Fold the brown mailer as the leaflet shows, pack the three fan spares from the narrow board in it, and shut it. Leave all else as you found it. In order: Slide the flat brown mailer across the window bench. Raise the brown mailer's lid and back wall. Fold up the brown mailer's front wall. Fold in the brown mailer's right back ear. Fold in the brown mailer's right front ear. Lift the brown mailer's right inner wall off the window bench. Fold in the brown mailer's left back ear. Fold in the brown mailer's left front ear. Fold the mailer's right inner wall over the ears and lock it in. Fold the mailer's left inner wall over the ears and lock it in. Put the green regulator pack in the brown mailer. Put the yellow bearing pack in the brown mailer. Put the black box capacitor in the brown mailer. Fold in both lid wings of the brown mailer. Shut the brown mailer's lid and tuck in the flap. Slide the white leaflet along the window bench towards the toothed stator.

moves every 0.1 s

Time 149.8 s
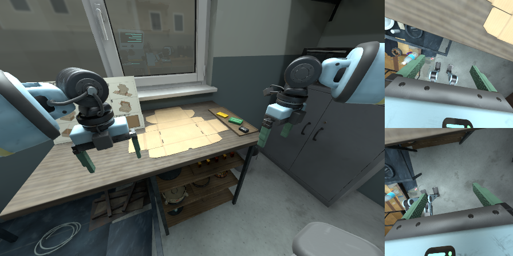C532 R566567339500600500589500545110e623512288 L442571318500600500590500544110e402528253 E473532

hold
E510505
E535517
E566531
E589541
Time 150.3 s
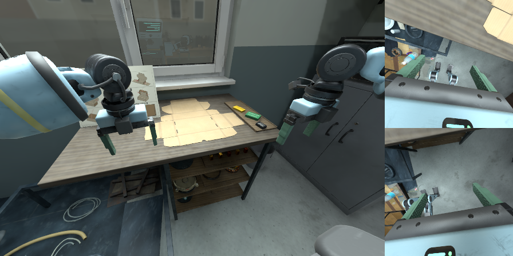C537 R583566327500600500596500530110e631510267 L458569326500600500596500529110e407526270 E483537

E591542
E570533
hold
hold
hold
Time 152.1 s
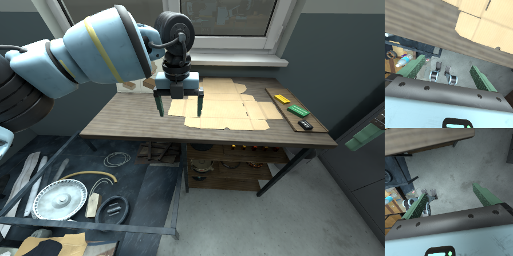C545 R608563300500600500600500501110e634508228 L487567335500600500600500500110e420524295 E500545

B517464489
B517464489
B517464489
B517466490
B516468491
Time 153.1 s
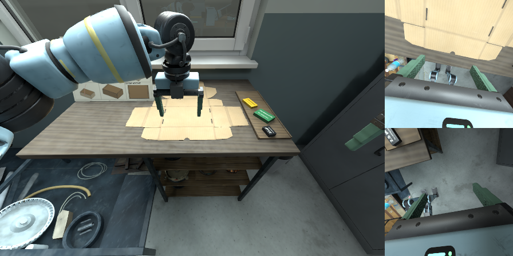C545 R607563300500600499600500501110e635508228 L487567335500600500600500500110e421523295 E500545

hold
hold
hold
hold
hold
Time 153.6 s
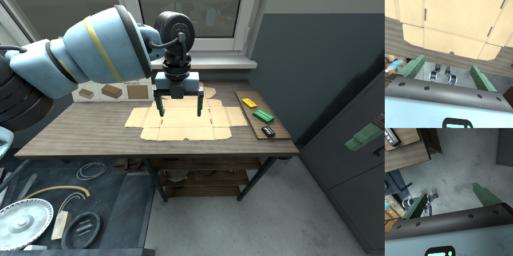C545 R608563300500600500600500501110e636508228 L487567335500600500600500500110e422524296 E500545

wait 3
L501500500
L503501499499499498500
L506502497498498496500
L510502496496498494500
L513502495495497492500e499502500
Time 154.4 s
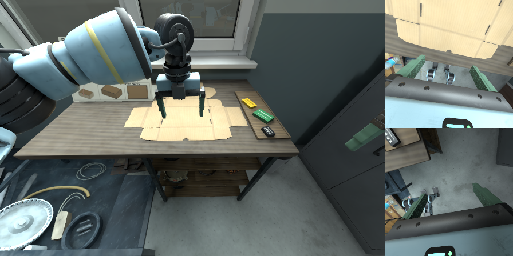C545 R608563300500600500600500501110e636508228 L490567334506600497600495502110e422525296 E500545

L517502494494495490500e499502500
L520501493492494488500e498506500
L523500491491493486500e498508501
L525498491489492484500e496508500
L528494491487490482500e498508501
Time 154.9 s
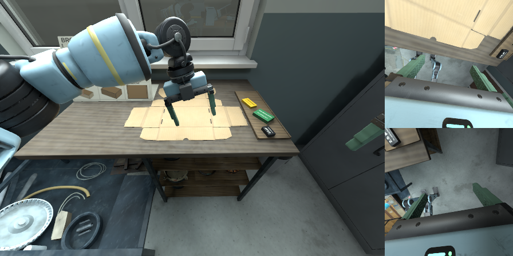C545 R607563300500600500600500501110e636507228 L501567330530594484595473516110e421528296 E500545

L529491492486489481500e499510502
L530487494484487480500e497511501
L531482497482485479500e496512500
L530478500480484478500e499513502
L528474504477483478500e497515500
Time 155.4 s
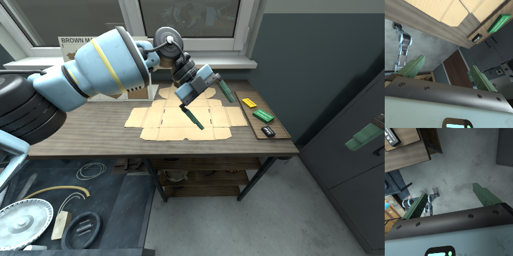C545 R608563300500600500600500501110e636508228 L517559327567568470571452551110e421533297 E500545

L525469511474481477500e497515500
L521466517472480477500e497515500
L516465525470479477500e496516499
L510465532468478477500e496517499
L502467540466478477500e497519499
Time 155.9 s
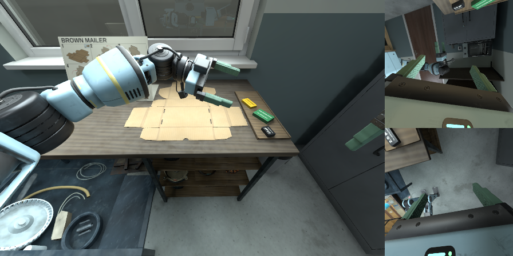C545 R607563300500600500600500501110e636507228 L527541338596518479525471592110e419541297 E500545

L494471548463478477500e496517498
L486478555461478477500e496518498
L479486560459478478500e497518498
L472496563458478478500e496518497
L467506562458479478500e496516497
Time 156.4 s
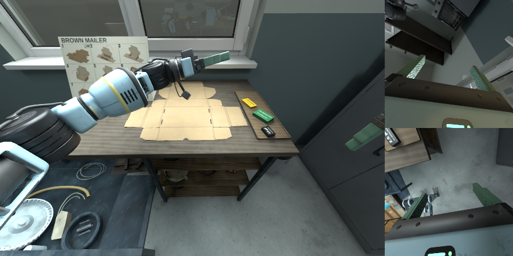C545 R607563300500600500600500501110e636508228 L519531368594477524488541590110e418550296 E500545

L465515559459480480500e498515498
L467520554462482482500e500509498
L470523547464483485500e501502500
L472525541466483489500e501497501
L471525536468482494500
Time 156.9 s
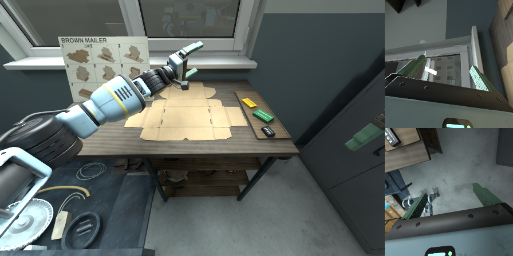C545 R607563300500600500600500501110e636508228 L502542396572485568487593535110e418553295 E500545

L468525530471482498500
L463524523474483501500e494485501
L459523517476483503500e492487500
L458522511477484505500e491486499
L458520506478485505500e492485499
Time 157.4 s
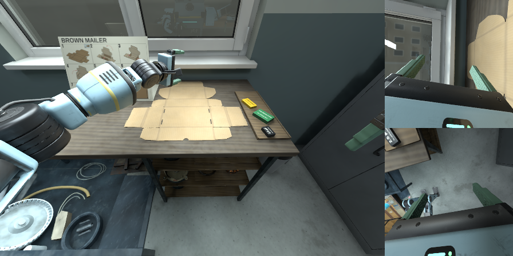C545 R608563300500600499600500501110e636507228 L482555407546524586482597482110e414545296 E500545

L459520500479486504500e491485498
L459518495480486504500e491486499
L462516492480487504500e493487498
L465515489481488503500e493487497
L467513486483489503500
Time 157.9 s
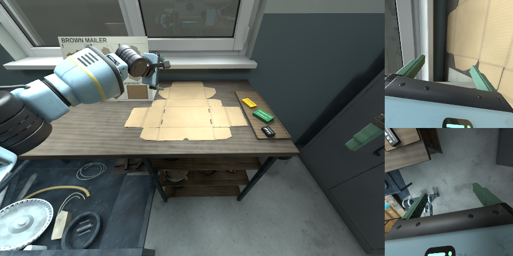C545 R607563300500600500600500501110e636507228 L461565404523558579486582444110e409538294 E500545

L469511484484489503500
L473509483484490502500
L476507483485492502500e496489498
L479505483487493502500e495489497
L481504484489493502500e496492498
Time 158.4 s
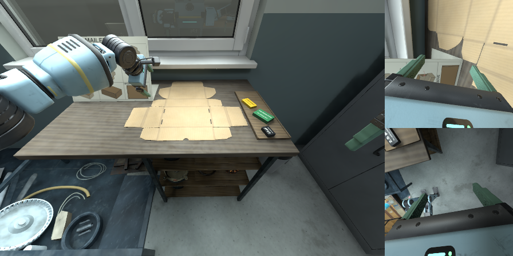C545 R607563300500600499600500501110e636508228 L446569395508578562494563422110e406533293 E500545

L483504485490494502500e497495499
L486503487491495501500e498494499
L490502489493496501500
L492500491495497501500
L494501493496498501500
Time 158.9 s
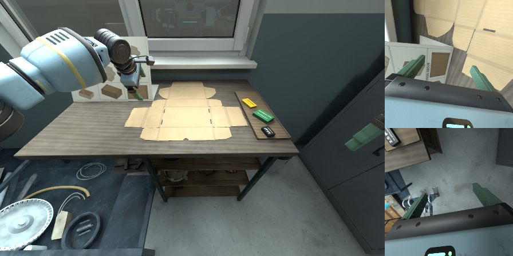C545 R607563300500600500600500501110e636508228 L439571389500586551500551414110e404531292 E500545

L496500496497499500500
hold
hold
L500501500
hold
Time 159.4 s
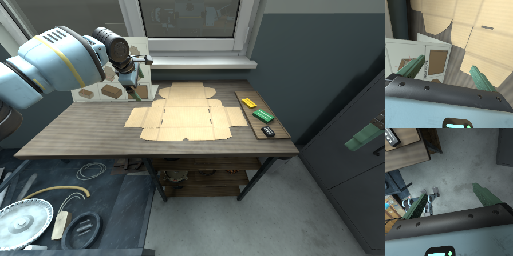C545 R607563300500600500600500501110e636508228 L438571387500588548500548412110e404530292 E500545

R502500501501500500500
R504500502
R507500502502501501500
R509500503504501501500
R511500505505501501500
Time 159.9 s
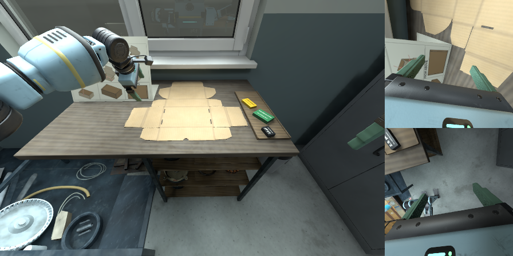C545 R610563301499600503600501500110e637510226 L438571387500588548500548412110e404531292 E500545

R513501506505501501500e505511492
R515502507506501502500e505512492
R516503507507501502500e506516491
R517504509508501501500
R517505511508500502500
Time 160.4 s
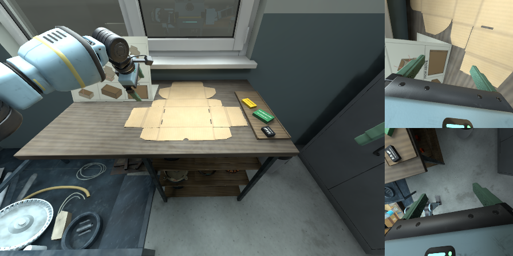C545 R618564305496599515600504498110e640519222 L438571387500588548500548412110e404531292 E500545

R517506512509500502500 L500500500
R516507513509500502500e505528498
R514508516509499501500
R511509519509498501500
R508510523510498501500e501534508 Le500499500
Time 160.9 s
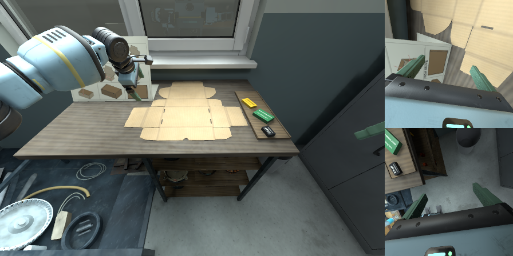C545 R626568313492595531600508501110e643533221 L438571387500588548500548412110e404530292 E500545

R505511526510497501500e500536512
R500510529510495500500e497536518
R494507533510494499500e495531521
R488508536509493499500e492529527
R481506540509492498500e489527531
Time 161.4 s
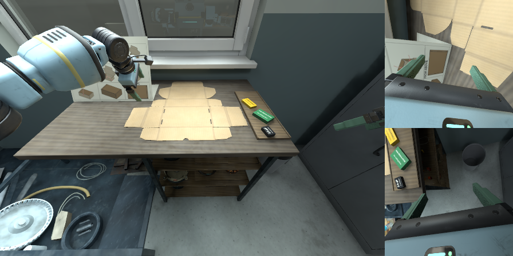C545 R624573329488588546599507512110e641552232 L438571387500588548500548412110e404530292 E500545

R474505542509490497500e487522533
R466504542508488497500e484518538
R457504542506487496500e480515542
R448504542504486496500e476509545
R441503540502485496500e473503546
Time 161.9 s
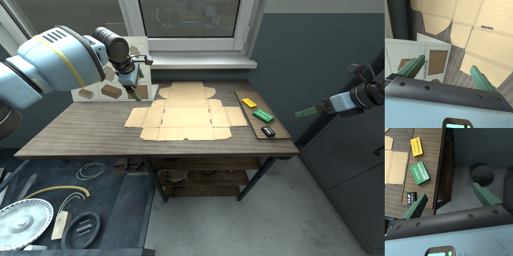C545 R604576352481583553594499535110e631561254 L438571387500588548500548412110e404530292 E500545

R436503536501485496500e471498545
R433503531499487497500e469492543
R434501526498490497500e468487540
R438499521497492496500e468482537
R443498518497495495500e468479533
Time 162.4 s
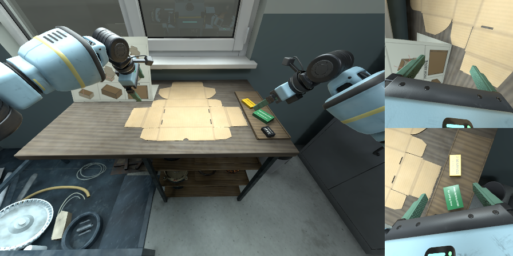C545 R569577368476585546583494555110e613556277 L438571387500588548500548412110e404530292 E500545

R449495516498497494500e468476529
R455492514498499494500e469475524
R461491512499501494500e470473521
R468490511499505495500e472472517
R475488511500509496500e474473513
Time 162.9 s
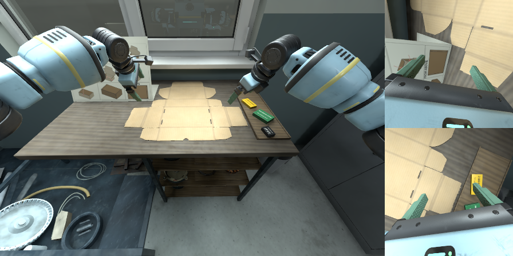C545 R545573375486589543582486555110e597542290 L438571387500588548500548412110e404530292 E500545

R483488511500513499500e477474510
R491489511500517502500e482476506
R497491510501518504500e487480504
R500493508501518505500e492485501
R503494506501516506500e495490502
